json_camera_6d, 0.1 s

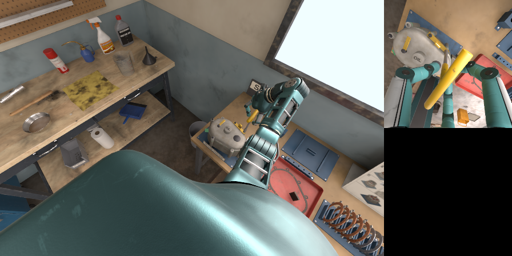R 303 -52 761, 0 52 86, 75 57 -34, 37, tips 0 -27 153, 23 13 152, -23 14 152. Base. Camera 889, 0 -52 -86
{"arm": {"position": [0.303, -0.052, 0.761], "rotation": [0.662, -0.641, 0.388, 0.750, 0.567, -0.342], "gripper": 0.037, "thumb": [0.000, -0.027, 0.153], "index": [0.023, 0.013, 0.152], "middle": [-0.023, 0.014, 0.152]}, "base": [0.000, 0.000, 0.000]}

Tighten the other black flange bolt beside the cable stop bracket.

{"arm": {"position": [0.303, -0.068, 0.733], "rotation": [0.661, -0.642, 0.388, 0.750, 0.566, -0.342], "gripper": 0.038, "thumb": [0.000, -0.027, 0.153], "index": [0.023, 0.013, 0.152], "middle": [-0.024, 0.014, 0.153]}, "base": [0.000, 0.000, 0.000]}
